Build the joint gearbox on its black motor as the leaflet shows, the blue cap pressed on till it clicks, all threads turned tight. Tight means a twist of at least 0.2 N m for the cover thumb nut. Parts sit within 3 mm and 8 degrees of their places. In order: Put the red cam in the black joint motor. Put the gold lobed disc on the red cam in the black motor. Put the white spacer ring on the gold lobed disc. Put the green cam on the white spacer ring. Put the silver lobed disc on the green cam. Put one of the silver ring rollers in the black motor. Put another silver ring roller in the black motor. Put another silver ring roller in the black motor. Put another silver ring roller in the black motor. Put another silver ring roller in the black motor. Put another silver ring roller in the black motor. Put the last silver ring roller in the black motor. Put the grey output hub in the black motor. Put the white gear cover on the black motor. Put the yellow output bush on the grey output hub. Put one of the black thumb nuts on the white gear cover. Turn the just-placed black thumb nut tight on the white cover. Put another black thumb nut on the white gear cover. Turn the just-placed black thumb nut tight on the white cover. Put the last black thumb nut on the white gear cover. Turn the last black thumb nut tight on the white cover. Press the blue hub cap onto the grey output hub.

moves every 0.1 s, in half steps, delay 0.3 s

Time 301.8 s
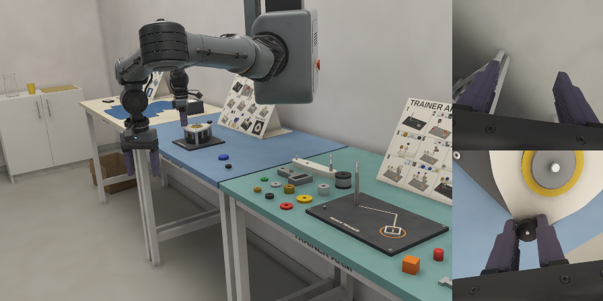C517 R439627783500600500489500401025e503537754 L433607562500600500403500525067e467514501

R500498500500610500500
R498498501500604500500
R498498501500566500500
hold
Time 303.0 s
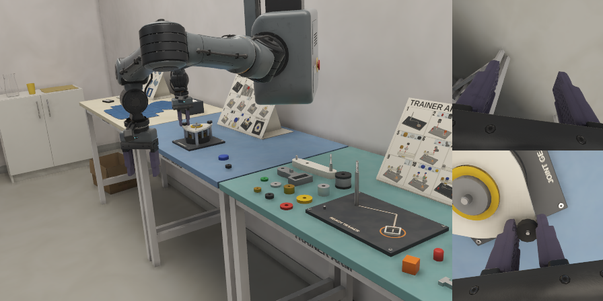C517 R439627783500600500403500474024e503538754 L433607562500600500403500525067e467514501

R501486502
R500460500e506472505
R505450487500488500507e520456515
R518460459500466500500e543456526
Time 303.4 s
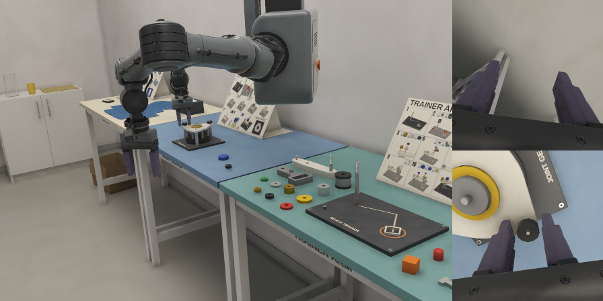C517 R440627783500600500403500475035e503538754 L433607562500600500403500525067e467514501

R531478430500446500500e555460530 Le500500500
R541492411499432498500e557470529
R546502402499424498500e549484522
R545506400497422499500
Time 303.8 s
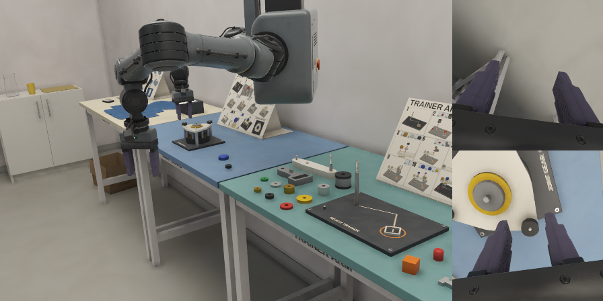C517 R441618779500600501407500464042e509530758 L433607562500600500403500525067e467514501

R544508399497424499500
R547512399500424500500
R546514402500424500500
R546514402499426498500e503498501
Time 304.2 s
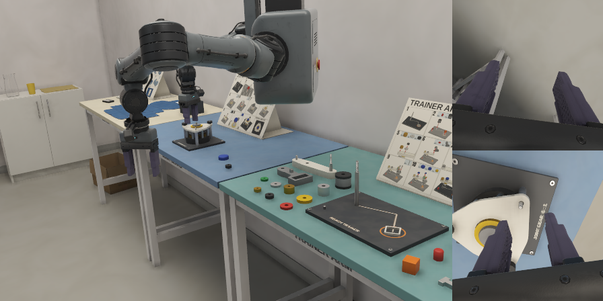C517 R450618759500600500440500420042e520526763 L433607562500600500403500525067e467514501

R546514402499426498500e493496497
R546516402499426498500e489502498
R550520404499428498500e477502492
R549520405500428500500
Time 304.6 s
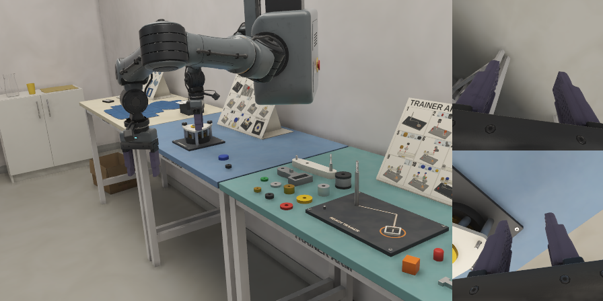C517 R462621734500600500501500400042e523526764 L433607562500600500403500525067e467514501

R546520405498428501500
R549524405499430498500
R549524405499432498500
R549526405500432500500e428516460
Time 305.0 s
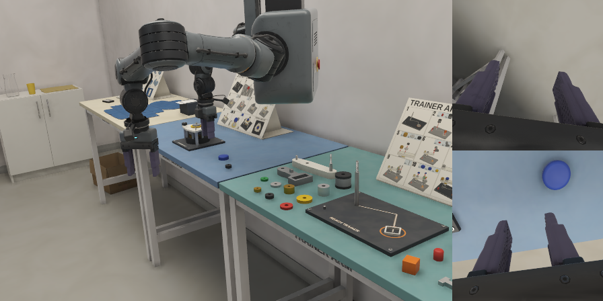C517 R473625712499600500555501417042e518526763 L433607562500600500403500525067e467514501

R548528411500434500500e424518453
R544532416500438500500e424524446
R535534432499450498500e439530450 Le500504500
R526534453499466498500e461538461
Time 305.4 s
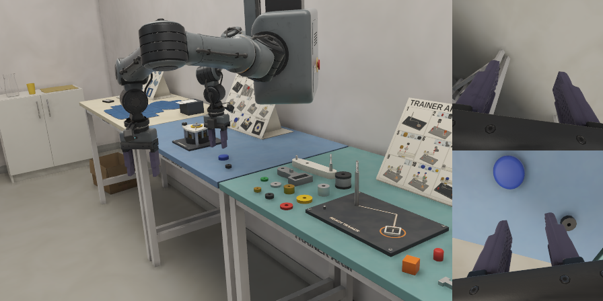C517 R484631691500600501590500456042e505530756 L433607562500600500403500524067e466514502

R516526474500482500500e481536479
R505510489498492501500
hold
hold
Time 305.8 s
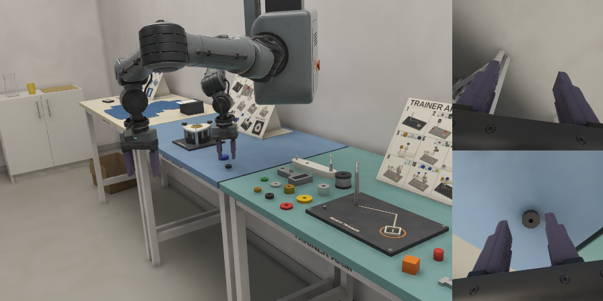C517 R491638678500600500599500489042e491537745 L433607562500600500403500525067e467515501

hold
R502516499
R502532499
R502536499
